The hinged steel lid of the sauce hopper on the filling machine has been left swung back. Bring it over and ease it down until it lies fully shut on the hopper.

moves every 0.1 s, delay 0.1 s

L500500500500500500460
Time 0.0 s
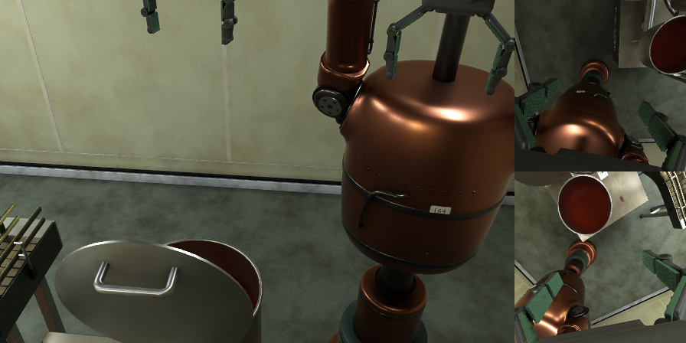C535 R469568463500600500408500539138e545538492 L572575428500600500408500539138e653540440

L496502496501499503460
L489506490503498508460
L479513479505497515460
L469520468506496520460e515514471
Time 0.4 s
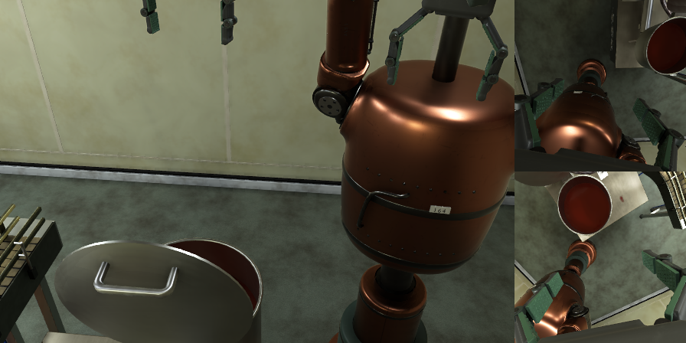C535 R469568463500600500408500539138e545538492 L571576427497600501408497538125e654541439

L463526458507495523460e517519465
L460529453508494524460e517523462
L459531451508494525460e518527459
L460532450508494526460e518530458
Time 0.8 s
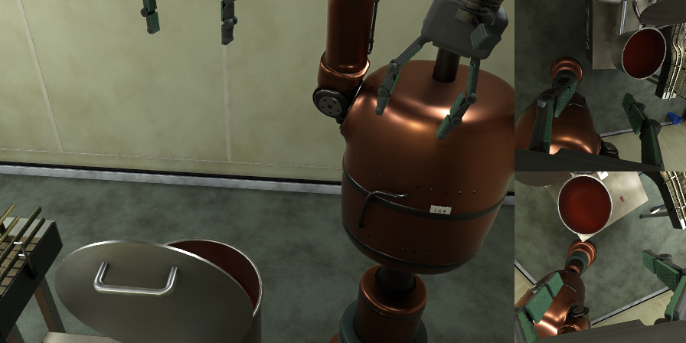C535 R469568462500600500408500539138e545538492 L559584414473596509410471532084e658546429

L461532449507494526465e518533458
L462533449507494526500e517537457
L463533448507494526500e514540457
L462533448508494526500e512544457
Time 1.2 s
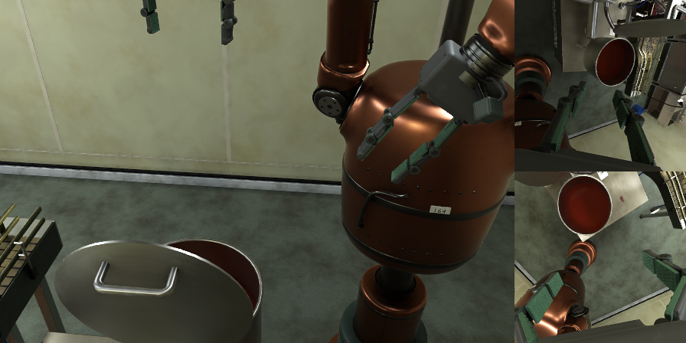C535 R469568463500600500408500539138e545538492 L548593401451586514417449524052e662555416

L461532448508494526500
L460532449508494526500
L459531450508494526500
L458530450507494526500e496563459
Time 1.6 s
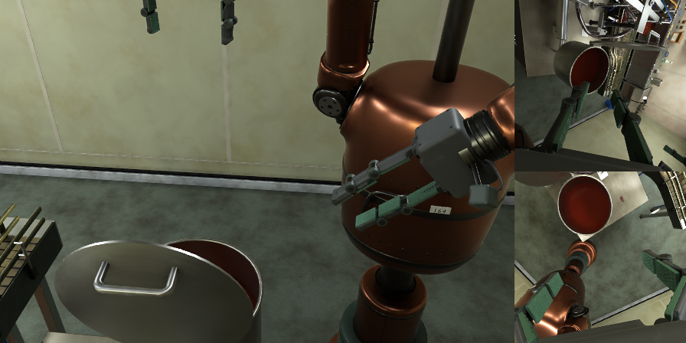C535 R469568462500600500408500539138e545538492 L534604383427566517435425513045e664569403

L454528452507494526500e489568461
L451526455508494526500e481573464
L446523459508494526500e473584466
R500500501 L442520463508493526500e463595470
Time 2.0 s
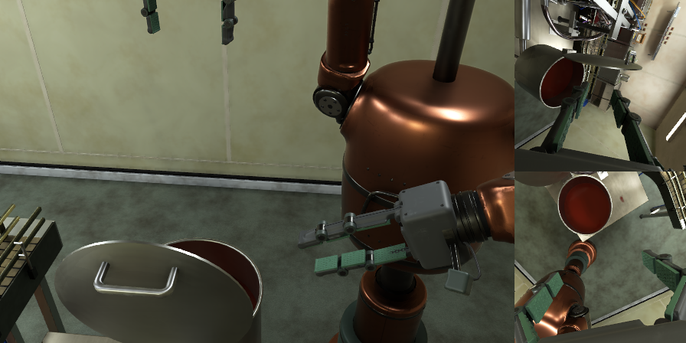C535 R470568462500600500408500539138e545537492 L520612369412543518456410503045e661589391

L440515469508493526500e457601478
L441510474508493526500e451603487
L450506480508493525500e453594497
L462503486507494521500e461581505
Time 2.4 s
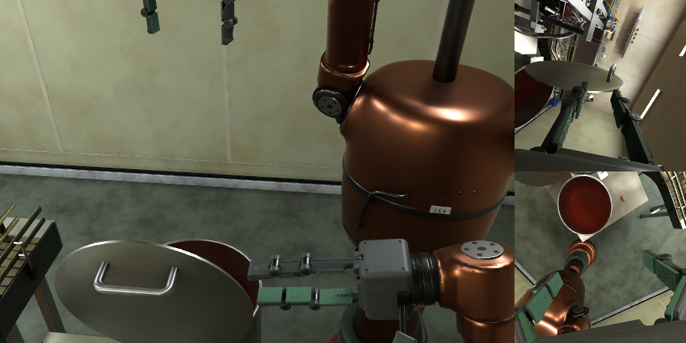C535 R469568462500600500408500539138e545537492 L501617360403518515481402493045e648617383

L476501492505495516500
L487500496
hold
hold
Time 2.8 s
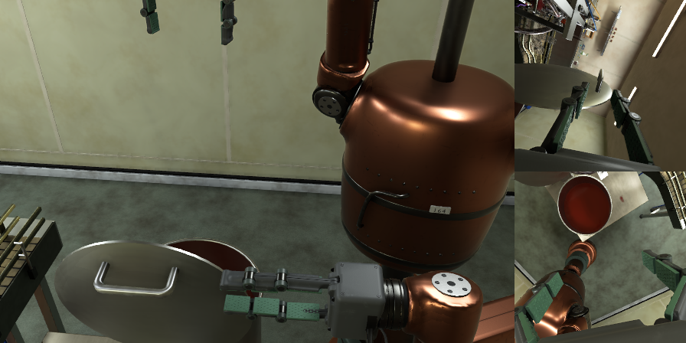C535 R469568462500600500408500539138e545537492 L494618357401501511497401487045e638637384

L500500500
hold
hold
L494500500
L485501500e481505506
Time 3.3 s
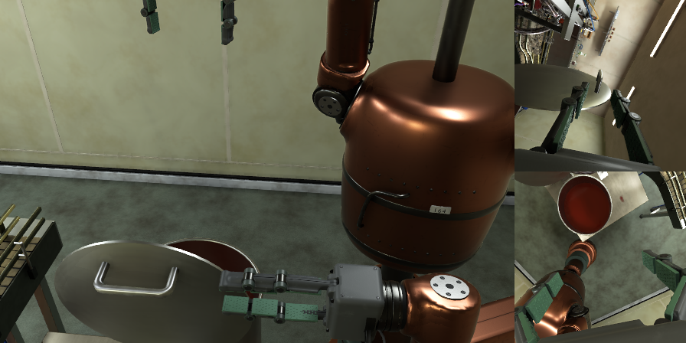C535 R469568463500600500408500539138e545537492 L493618357401500510498401487045e637639385

L473502501
L462502503
L456501504
L455500505
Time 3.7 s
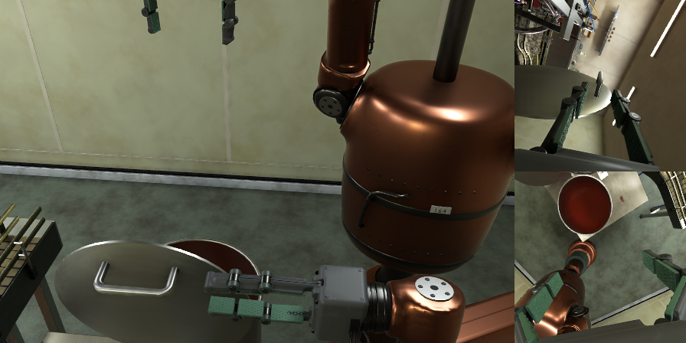C535 R470568462500600500408500539138e545538492 L487618357401500511499401487045e629640387

L460500505
L467499504
L476500503
L484500502
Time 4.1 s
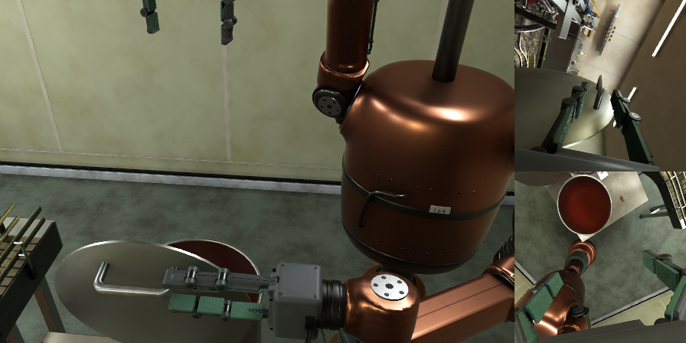C535 R469568463500600500408500539138e545538492 L474618359401500511498401487045e614638394

L490500501
hold
hold
L500499500501500500460
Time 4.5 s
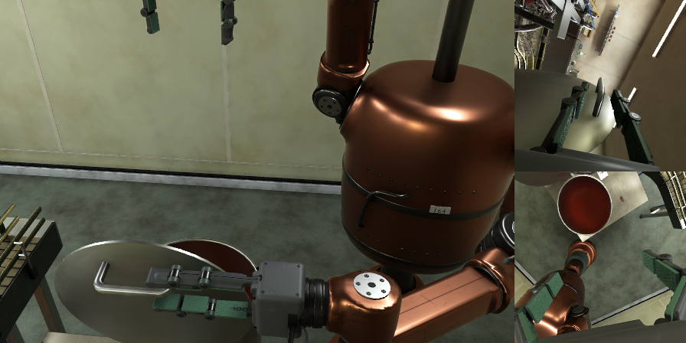C535 R469568462500600500408500539138e545538492 L470619359401500510498401487045e608637397

L501499500501500500460
L501500500500500500460
L501500500500500500461
hold
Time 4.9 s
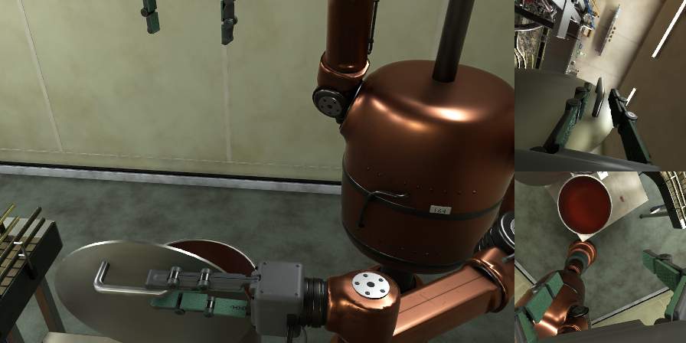C535 R469568463500600500408500539138e545538492 L469618359401500510498401486031e608637397

hold
hold
hold
hold
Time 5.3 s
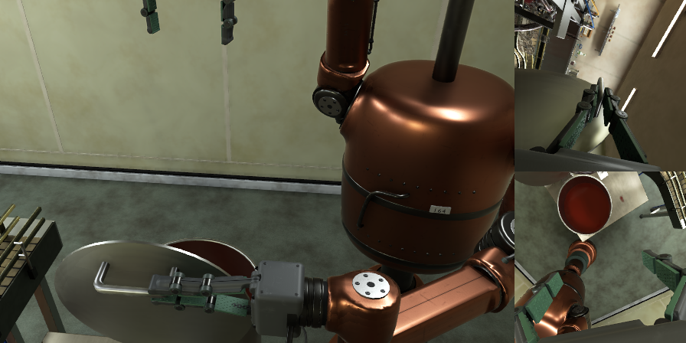C535 R469568463500600500408500539138e545538492 L469618359401500510498401486012e608637397

hold
hold
hold
L501498507497500500500
L502496515494500501500
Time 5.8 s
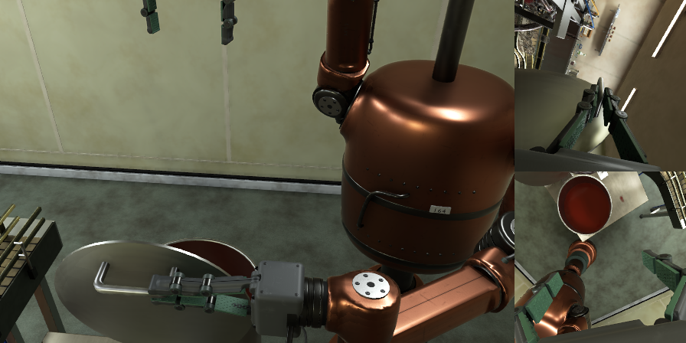C535 R469568463500600500408500539138e545538492 L469618359401500510498401486011e608637397

L503494529488500501500
L505493543482501502500e522512488
L506493555478501502500e523515489
L506495562476502502500e521517492
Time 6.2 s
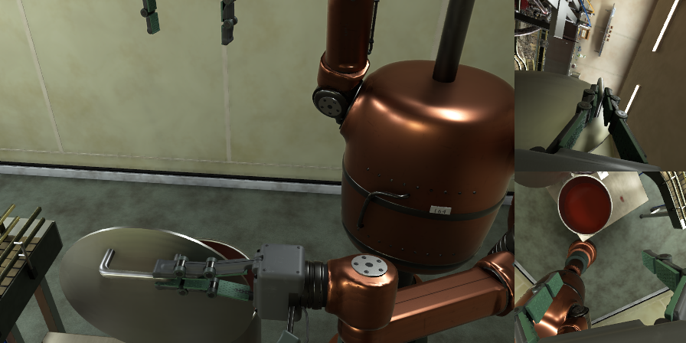C535 R470568462500600500408500539138e545538492 L470617367400500509500400499011e613638394

L507500564475502502500e519513492
L507504565474502502500e518506492
L507508564474502502500e517499492
L506513564474502502500e514495493
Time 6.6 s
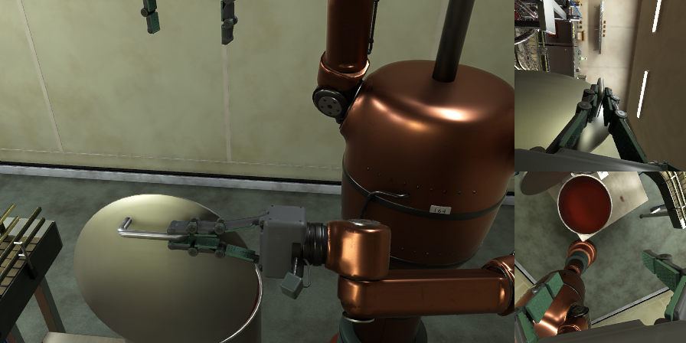C535 R469568463500600500408500539138e545538492 L472616386400500509503403525011e620642391

L506517563474502502500e513486493
L506521562474501502500e511470493
Re500500500 L505526561474501501500e509445494
L505530560474502501500e503422500
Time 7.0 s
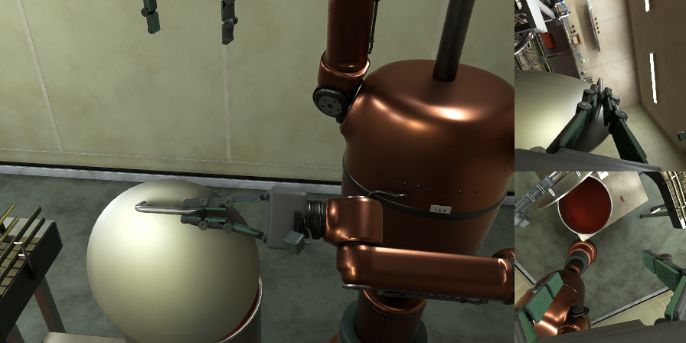C535 R470568463500600500408500539138e545537492 L474621404400499509506414551011e624639389

L505534556474502501500e493414509
L505537553474501501500e481418519
L505540549474501501500e472426528
L504543546474500501500e462434537
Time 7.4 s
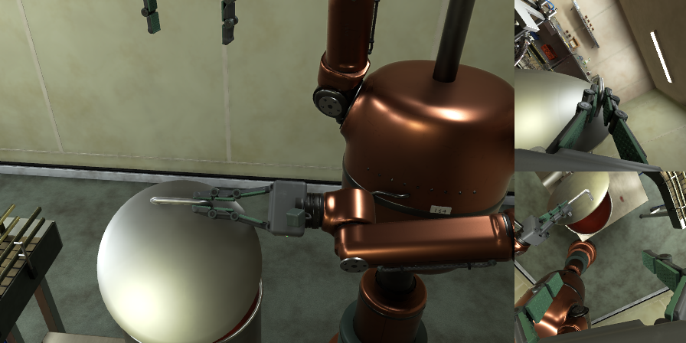C535 R470568463500600500408500539138e545538492 L476631422401499511508432573011e624614390

L504545541474500502500e454441545
L504548538474500502500e450456547
L503551534474500502500e447471549
L503553531474500502500e451489543
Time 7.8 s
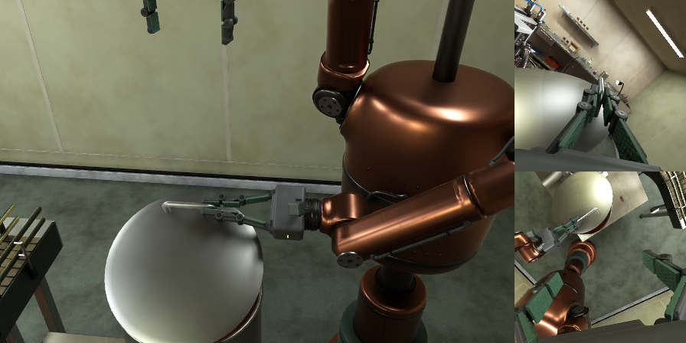C535 R469568463500600500408500539138e545538492 L478646435401500511509454589011e612596402

L503551526475500502500e455502537
L502549521477500502500e456505539
L501542516481500502500e458503542
L501536512484500502500e461501544
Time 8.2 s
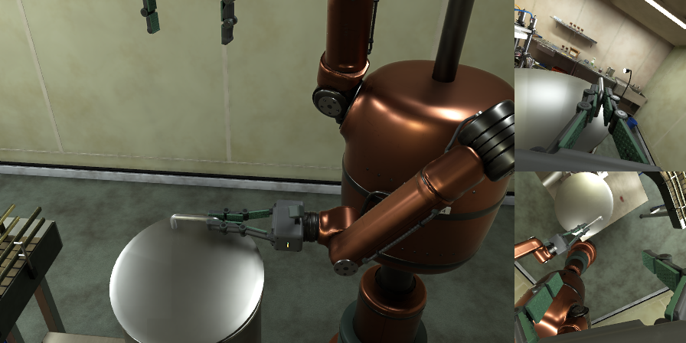C535 R469568463500600500408500539138e545538492 L478662443401500510510479597011e597594414

L501529508487500501500e467501541
L501524506489500501500e473502536
L500518504492500501500e479503529
L500514503493500501500e483504524
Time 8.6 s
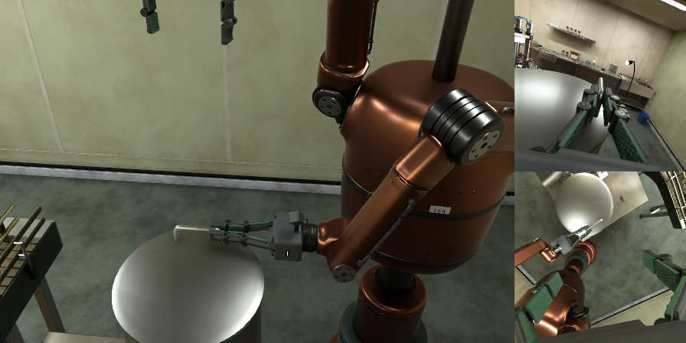C535 R469568463500600500408500539138e545538492 L479671446401500510510494599011e587595427

L500510502e487503519
L500509502496500500500e490504514
L500507501e494502509
L500506501e496503505
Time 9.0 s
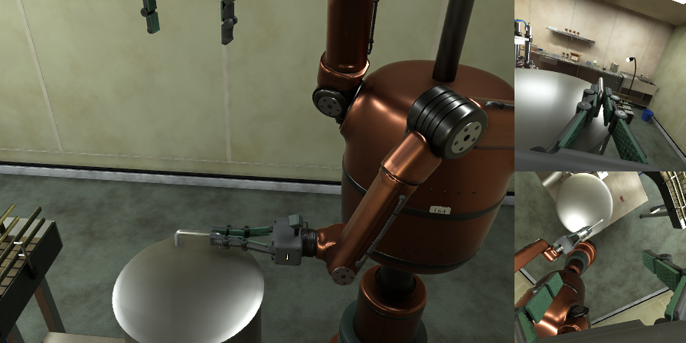C535 R469568463500600500408500539138e545538492 L479675447401500510510499599011e582596433

hold
hold
hold
L500504501500500499518
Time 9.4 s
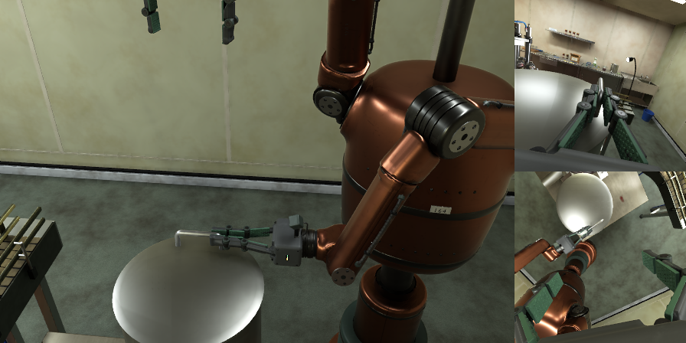C535 R470568463500600500408500539138e545538492 L479675447401499510510500599011e581596434

hold
hold
hold
hold
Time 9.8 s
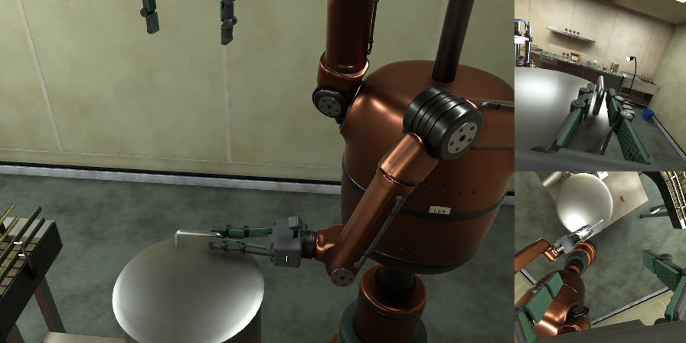C535 R469568463500600500408500539138e545538492 L478676447401500510510499599029e581597434

hold
L502500500499500500540
L508499499500500500540
L516497498500500500540e503491501
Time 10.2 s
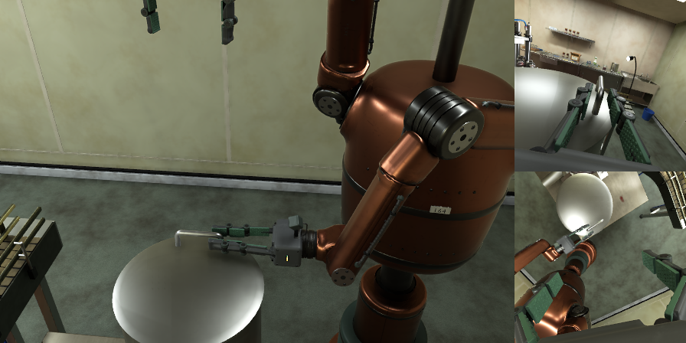C535 R469568463500600500408500539138e545538492 L479676447401500510510500599034e581597435

L529488497500500500540e508479502
L540477496500500500535e514468502
L544463496e522456502
L541454497
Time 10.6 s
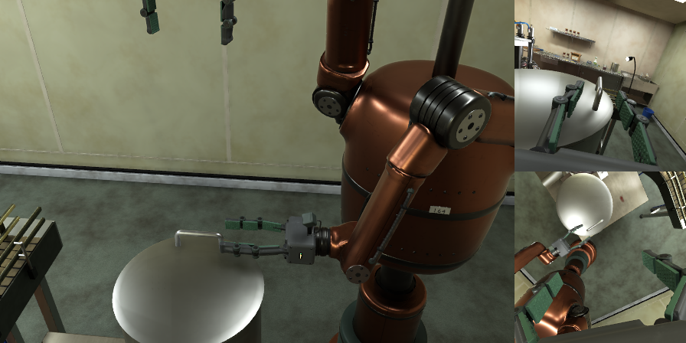C535 R469568463500600500408500539138e545538492 L487672446401500510510500599068e583592435

L532454498
L522460499
L512474500
hold
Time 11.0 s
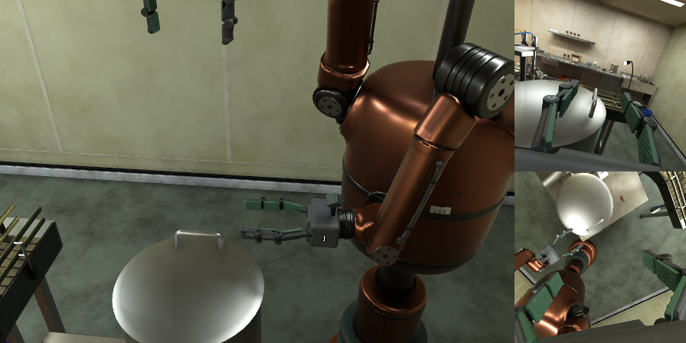C535 R470568463500600500408500539138e545538492 L497659445401500510510500599080e591577436

L502495500
hold
hold
L501499500
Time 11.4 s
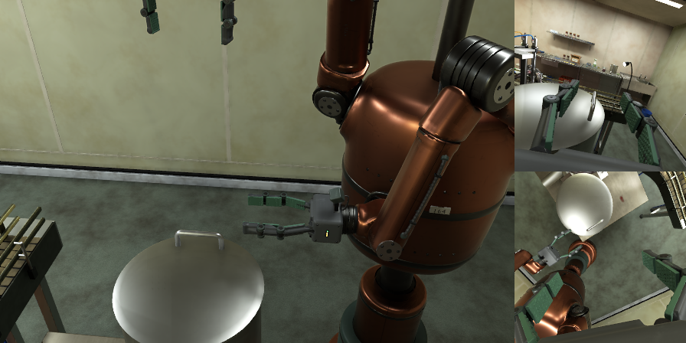C535 R469568463500600500408500539138e545538492 L498657445401500510510500599080e593574436

hold
hold
hold
L501499500
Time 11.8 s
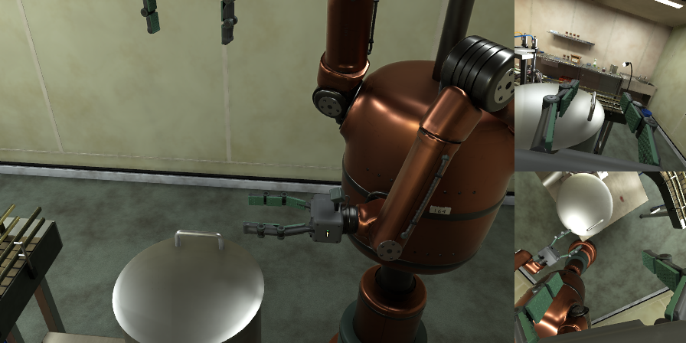C535 R469568463500600500408500539138e545538492 L498657445401500510510500599080e593574436

hold
L501499500
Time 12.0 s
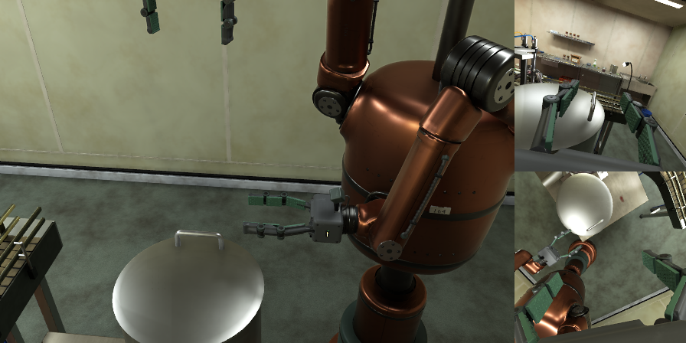C535 R469568463500600500408500539138e545538492 L498657445401500510510500599080e593574436

hold
hold
hold
hold
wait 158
done
